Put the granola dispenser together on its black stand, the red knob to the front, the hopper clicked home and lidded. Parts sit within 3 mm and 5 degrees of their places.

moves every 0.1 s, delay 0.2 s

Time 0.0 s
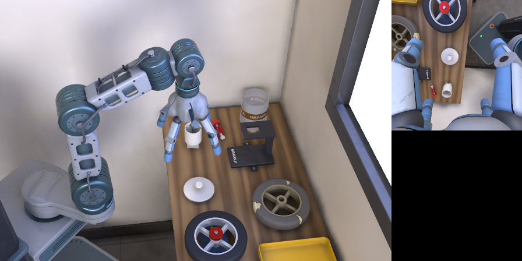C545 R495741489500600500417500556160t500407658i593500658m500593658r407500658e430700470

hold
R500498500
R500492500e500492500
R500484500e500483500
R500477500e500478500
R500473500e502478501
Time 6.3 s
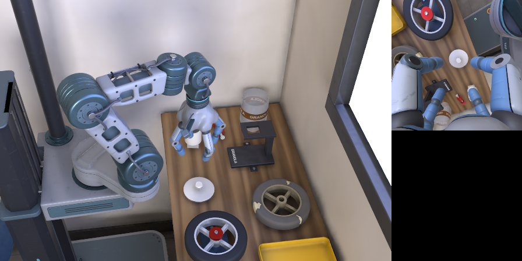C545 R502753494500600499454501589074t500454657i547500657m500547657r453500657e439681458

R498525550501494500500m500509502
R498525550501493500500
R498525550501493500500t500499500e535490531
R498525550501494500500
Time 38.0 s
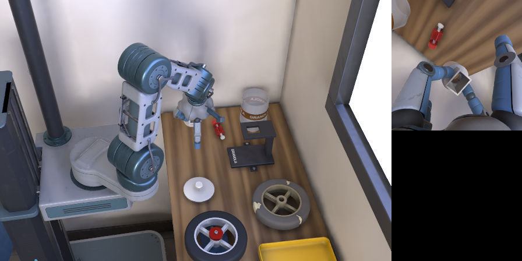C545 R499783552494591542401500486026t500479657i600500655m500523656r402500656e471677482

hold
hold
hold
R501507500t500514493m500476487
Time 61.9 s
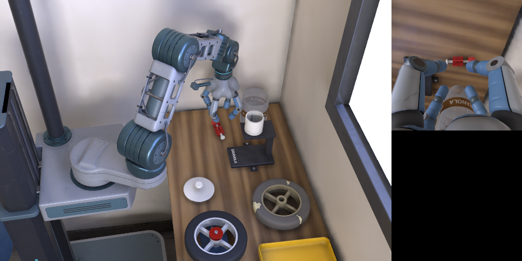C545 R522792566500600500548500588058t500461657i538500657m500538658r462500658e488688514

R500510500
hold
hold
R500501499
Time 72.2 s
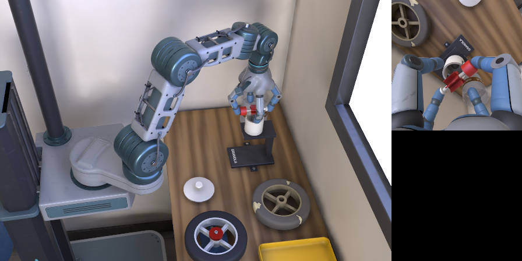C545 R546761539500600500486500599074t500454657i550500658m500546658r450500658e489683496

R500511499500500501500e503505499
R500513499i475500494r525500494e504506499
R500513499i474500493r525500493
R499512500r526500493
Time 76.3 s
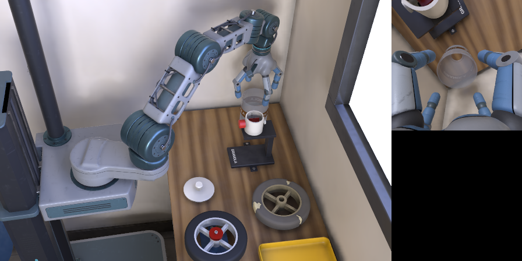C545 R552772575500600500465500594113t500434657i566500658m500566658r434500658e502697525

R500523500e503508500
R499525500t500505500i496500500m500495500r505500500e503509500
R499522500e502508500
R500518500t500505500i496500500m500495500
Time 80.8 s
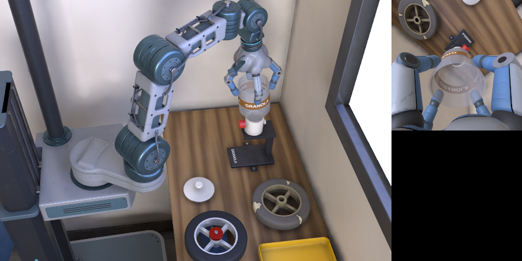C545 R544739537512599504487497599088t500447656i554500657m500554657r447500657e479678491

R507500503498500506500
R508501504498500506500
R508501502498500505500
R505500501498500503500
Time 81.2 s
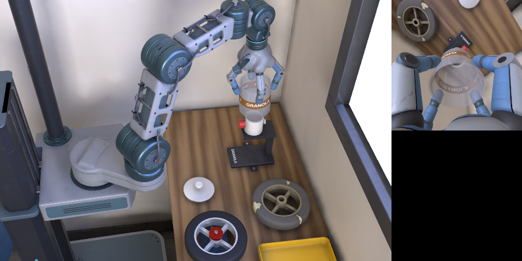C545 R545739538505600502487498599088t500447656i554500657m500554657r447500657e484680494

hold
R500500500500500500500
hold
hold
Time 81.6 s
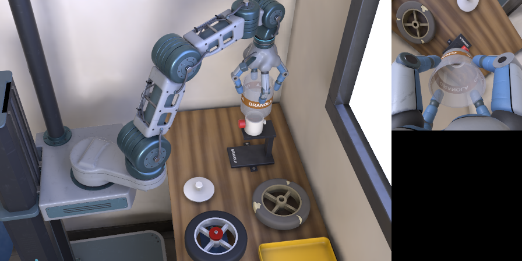C545 R547739539500600500487500599088t500447656i554500657m500554657r447500657e489682498

R500501500
R500504500
R500507500
R500509500
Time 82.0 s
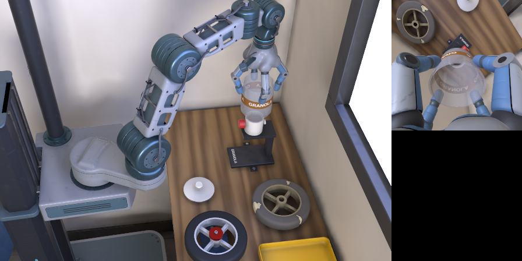C545 R547740539500600500487500599088t500447656i554500657m500554657r447500657e489682498

R500512500
R500514500
hold
hold
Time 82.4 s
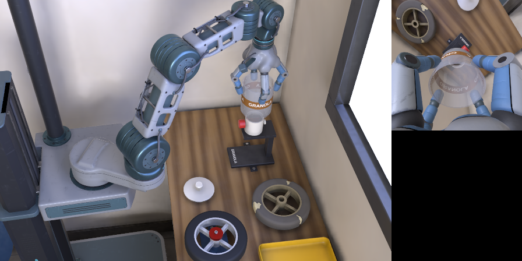C545 R547740539501600500487500599088t500448656i553500657m500554657r447500657e489682497

hold
R501510500
R501506500
R500502501
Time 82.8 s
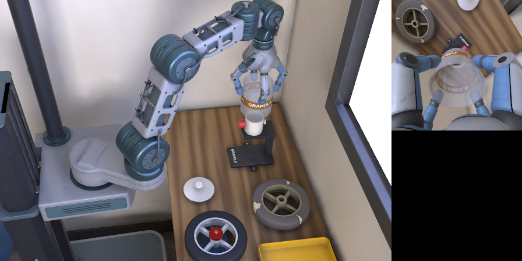C545 R547740539501600501487500599088t500448656i553500657m500554657r447500657e489682497

R500498500
R500496500
R500495500
R499496500
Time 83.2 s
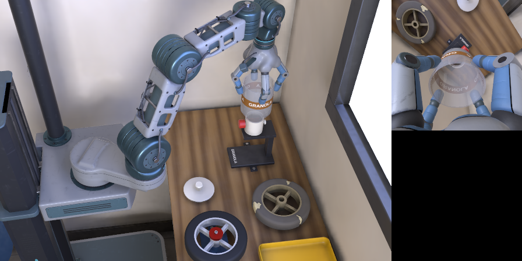C545 R547740539500600500487500599088t500448656i554500657m500554657r447500657e489682497

hold
hold
R500500500
hold
R500502500
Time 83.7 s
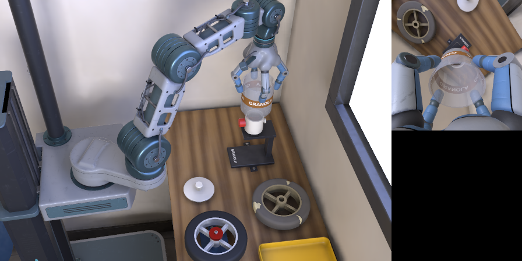C545 R547739539500600500487500599088t500448656i554500657m500554657r447500657e489682497

R500504500t500527493i458500487m500458487r542500487
R500503500t500510499i485500498m500485498r515500498
R500501500t500499500i501500500m500501500r499500500
Rt500497500i503500500m500503500r497500500
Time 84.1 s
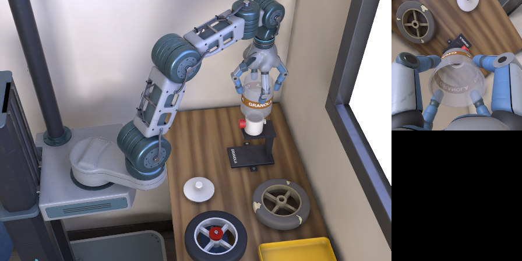C545 R547740539500600500487500599088t500447656i554500657m500555657r446500657e489682497

R500501500t500496500i504500500m500505500r496500500
Rt500489500i511500500m500511500r489500500
Rt500489500m500508500
Rt500493501i506500500r494500500
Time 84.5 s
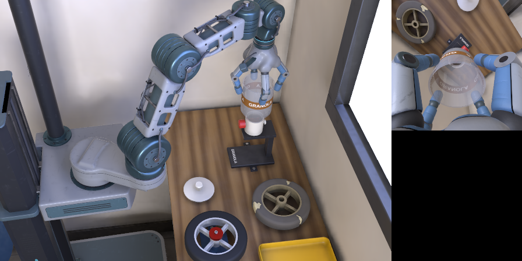C545 R547740539500600500487500599097t500443657i558500657m500559657r442500657e489682497

Rt500499501m500501500
R500498500t500496500i505500500m500505500r495500500
R500490500t500496500
R500480499e496494508
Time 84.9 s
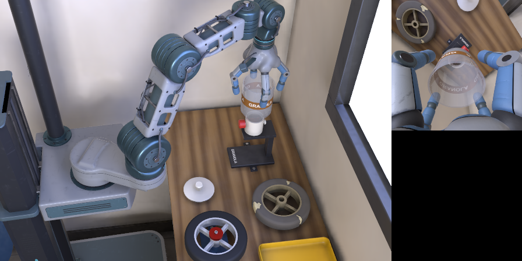C545 R547740539500600500487500599113t500434658i566500657m500566657r434500657e489682497

R499467499e493491513
R495458499t500507500i494500500m500493500r506500500e495494513
R488455492500502500500t500512500i488500500m500487500r512500500
R481460482500504500500t500512500i488500500m500487500r512500500
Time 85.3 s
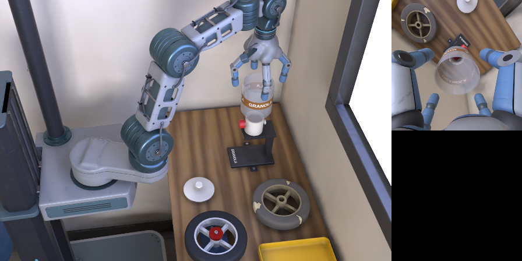C545 R547729539500600500487500599121t500430657i570500657m500570657r430500657e487680500

R471475474500505500500t500512500i488500500m500488500r512500500
R464492470499506500500t500512500i488500500m500488500r512500500
R463511470499506500500t500512500i488500500m500488500r512500500
R468527473500505501500t500512500i488500500m500488500r512500500
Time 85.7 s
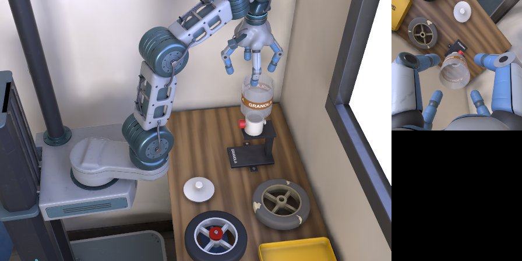C545 R537716531501600500493500600090t500446657i556500657m500555657r444500657e481677498

R473538477500504501500t500512500i488500500m500488500r512500500
R477543481500504501500t500512500i488500500m500488500r512500500
R480545483500504501500t500505500i488500500m500490500r512500500
R481547484500503500500t500505500i495500500m500495500r505500500
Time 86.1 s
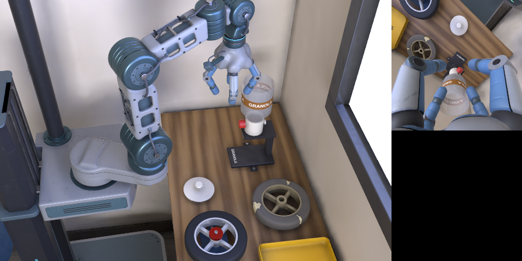C545 R524728520501600500500500600059t500462658i541500658m500540657r459500658e465675484

R481548485500503500500t500501500m500499500
R482547485500503500500t500509497i489500496m500489496r511500496
R482547485500503500500t500501500i498500500m500499500r502500500
R482547485500503500500t500507497i488500496m500489496r512500496
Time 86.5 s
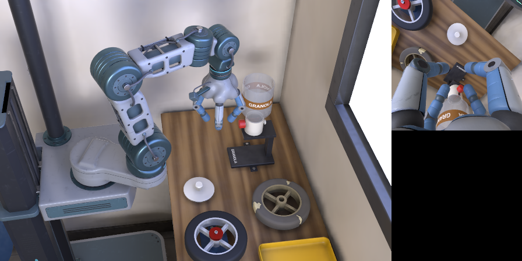C545 R516749513501600500505500600047t500468657i534500657m500533657r466500658e455677476

R482547484500503501500t500497502i503500502m500503502r497500502e496500489
R483547485500503501500e504497487
R484548486500503500500t500496502i506500502r494500502e511496490
R485548488e517495496
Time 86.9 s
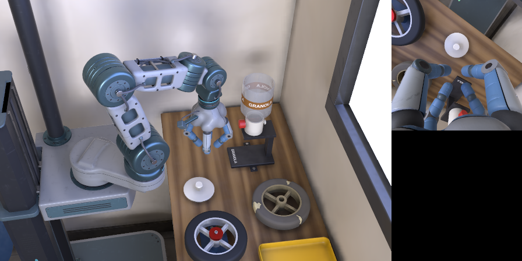C545 R509769506500600500509500600037t500471657i527500656m500527656r473500656e452677471

R489547491500502500500e524496503
R493544494e527499510
R496534497e523502511
R499523499e516503509
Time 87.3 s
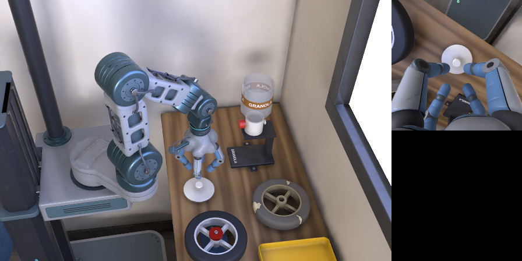C545 R503790502500600499513501599043t500469658i531500657m500531658r469500657e459676470

R500511500
hold
R500500500
hold
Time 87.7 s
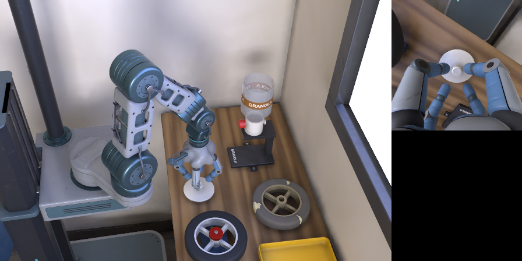C545 R503798501500600500513500599043t500469658i532500657m500531658r469500657e467677474

R500501500
R501506501
R502513501e510504506
R502518501e513507508
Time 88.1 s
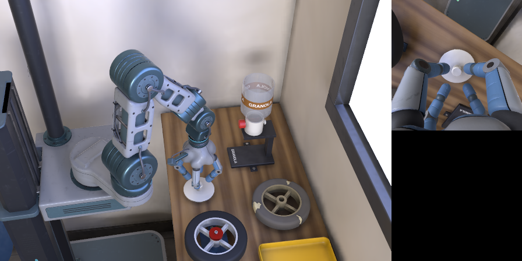C545 R502799501500600500513500599043t500469658i531500657m500531658r469500657e467677474

R501521500t500506500i495500500m500495500r505500500e514510509
R501519501e512509508
R500514500t500506500i495500500m500495500r505500500
R499507500t500506500i495500500m500495500r505500500
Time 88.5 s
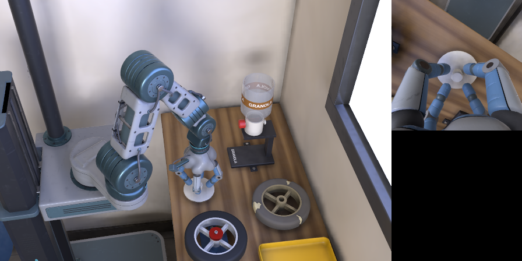C545 R503807501500600500513500599038t500472658i529500657m500529658r471500658e473680478

Rt500506500i495500500m500495500r505500500
R500500500t500506500i495500500m500495500r505500500
Rt500506500i495500500m500495500r505500500
Rt500506500i495500500m500495500r505500500
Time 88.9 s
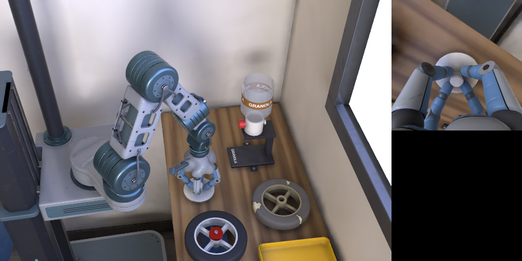C545 R503810502500600500513500599025t500479658i523500657m500523658r477500658e475682480

Rt500501499i495500500m500499499r505500500
Rt500508496i491500496m500489495r509500496
Rt500520488i473500483m500471482r527500483
Rt500531480i459500468m500457468r541500468
Rt500533477i456500463m500453462r544500463
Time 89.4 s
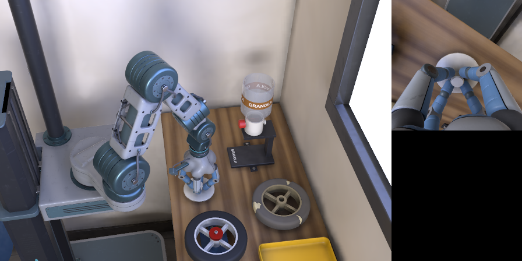C545 R503810501500600500513500599020t500482658i519500658m500521658r481500658e475682480

R500498500
R501490501m500454463
R501479501e483494486
R504466503e474493481
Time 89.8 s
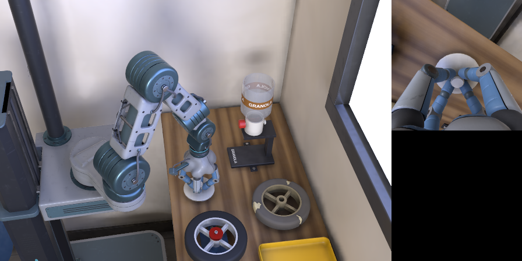C545 R503809502500600500513500599016t500484657i518500657m500519657r482500657e475682480

R507456506500499500500
R511450509500498500500
R514450512500497500500
R515449512500497500500
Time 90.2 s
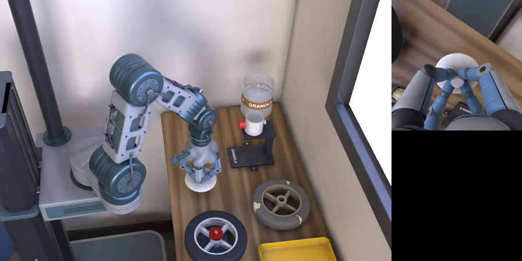C545 R505796503500600500512500599016t500484657i518500657m500519657r482500657e466678472

R515449513
R516450514500498501500
R516450514500497501500
R516450513500497500500
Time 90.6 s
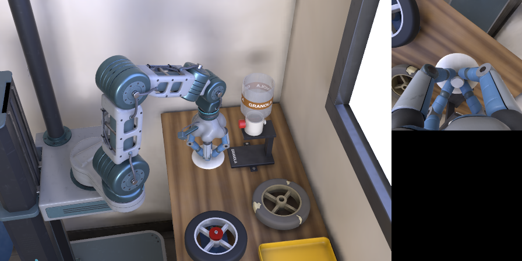C545 R511774508501600500509500600016t500484657i518500657m500519657r482500657e460676468

R516450513500497500500
R516450514499497500500
R517450515499497500500
R517450515500497500500
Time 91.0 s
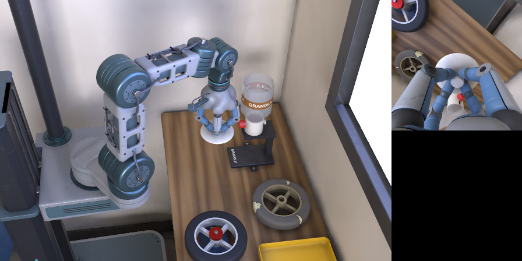C545 R517752513500600501505499600016t500484657i518500657m500519657r482500657e461676469

R518451516500497500500
R521454518500497500500
R526459522500496500500
R532470527499494500500
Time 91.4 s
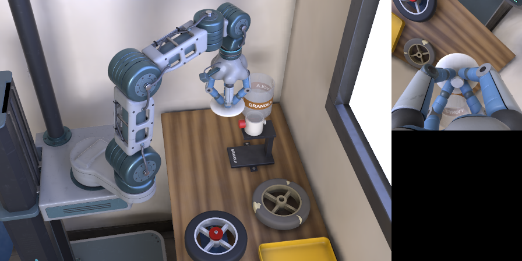C545 R524731519500600500501500600016t500484657i518500657m500519657r482500657e467676476

R537482531499494500500
R539497532500494500500
R535510529500494500500
R523517519t500531478
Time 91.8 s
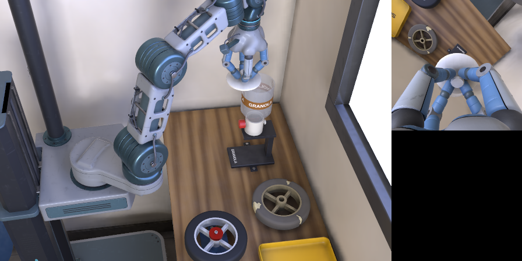C545 R537717530500600500493500600016t500484657i518500657m500519657r482500657e483679491

R512518510500498499500
R503512503
hold
hold
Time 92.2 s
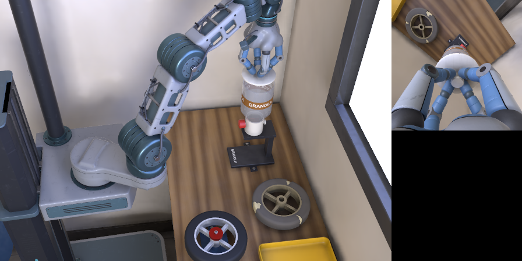C545 R547722538500600500488500599016t500484657i518500657m500519657r482500657e492684500

hold
R502503499
R503506499500501500500
R502507499
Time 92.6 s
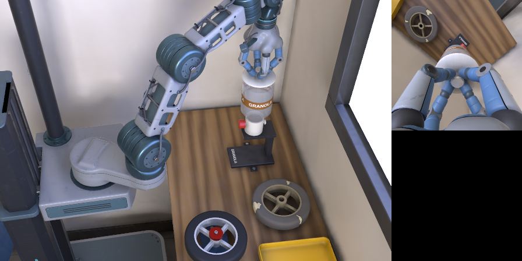C545 R547724539500600500487500599016t500484657i518500657m500519657r482500657e491683499

R500506500
R500506500
R500506500
R500507500
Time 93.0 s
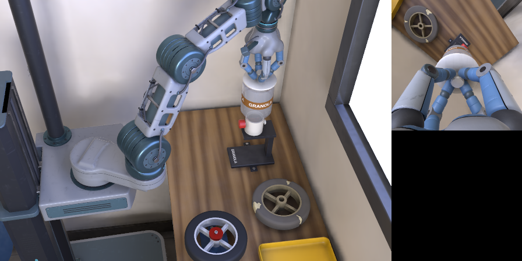C545 R548726538500600500488500599016t500484657i518500657m500519657r482500657e491684499

R500508500
R500509500t500530479
R501510500
hold
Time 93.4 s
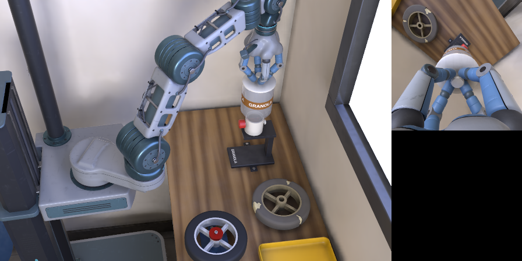C545 R547729538500600500488500599016t500484657i518500657m500519657r483500657e491683498

Rt500532478
hold
hold
R501505500
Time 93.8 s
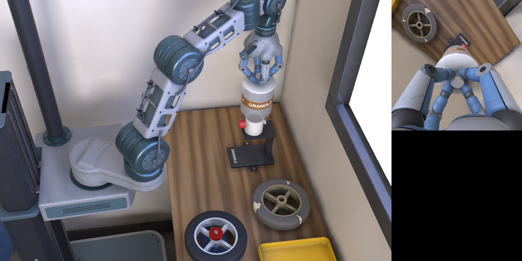C545 R547729538501600501488499599016t500485657i517500657m500519657r483500657e490683498

R501503500t500525484i465500475m500463474r535500475
R501501500t500509495i487500493m500486493r513500493
Rt500499500i501500500m500501500r499500500
R501500500t500497500i503500500m500503500r497500500
Rt500496500i504500500m500505500r496500500
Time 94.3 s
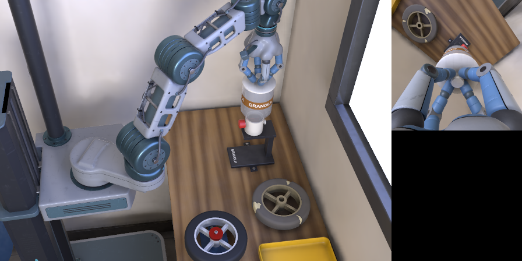C545 R548729538500600500488500599018t500483657i518500657m500520657r482500657e491683498

R500501500t500486500i513500500m500513500r487500500
Ri513500500m500511500r489500500
Ri508500500m500507500
Ri502500500m500502500r498500500
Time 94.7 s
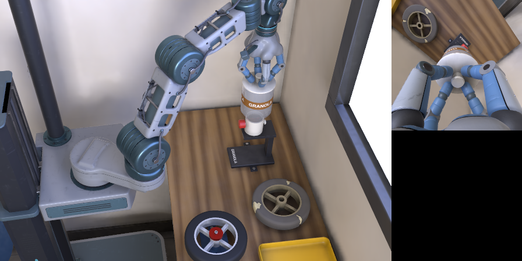C545 R548729538500600500488500599036t500473657i527500657m500529657r473500657e491683498

R500499500t500493500i506500500m500506500r493500500
R500495500t500492500i507500500m500507500r492500500
R500490500t500494500m500505500r494500500
R500484500t500493500i508500500m500508500r492500500
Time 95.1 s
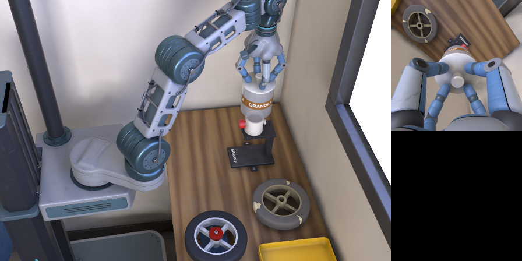C545 R548729538500600500488500599052t500465657i535500657m500535657r466500657e491683498

R500480500
R499479500t500491500i510500500m500510500r490500500
R496481499m500507500
R490486496
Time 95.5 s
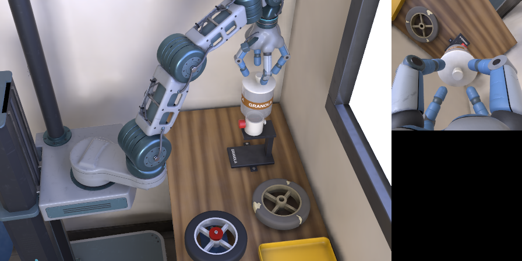C545 R548722538500600500488500599068t500456657i543500657m500544658r457500657e492683500

R484491494
R477496491
R474499490
R477500491
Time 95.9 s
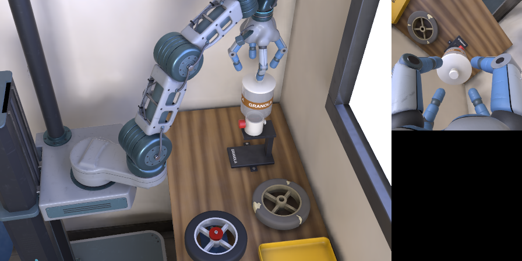C545 R542716536500600500488500599079t500451657i549500657m500549657r451500657e490682499

R483500494
R491500498
hold
hold
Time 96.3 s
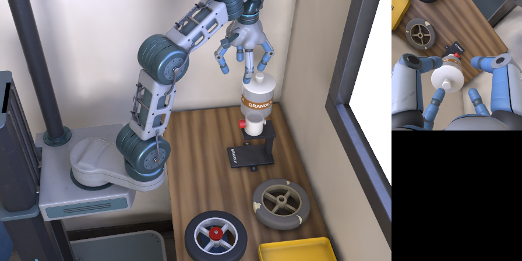C545 R534716533501600500488500599079t500451657i550500657m500549657r451500657e481679492

hold
hold
hold
hold
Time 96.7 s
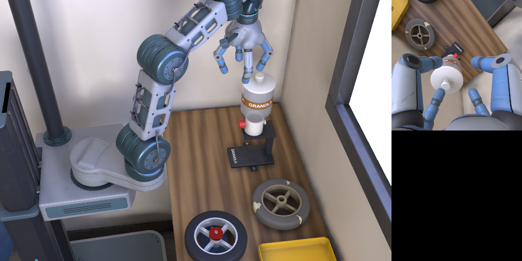C545 R533716533500600500488500599079t500451657i550500657m500549657r451500657e481679492

hold
hold
hold
hold
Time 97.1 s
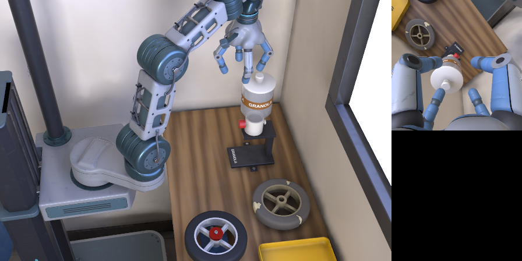C545 R533716533500600500488500599079t500451657i550500657m500549657r451500657e481679492

hold
hold
hold
hold
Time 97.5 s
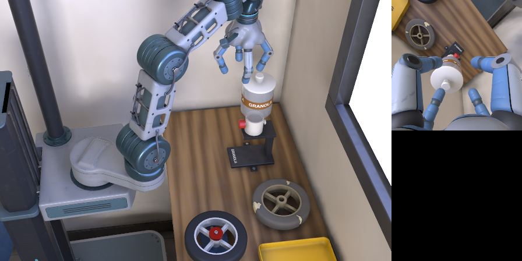C545 R533716533500600500488500599079t500451657i550500657m500549657r451500657e481679492

done
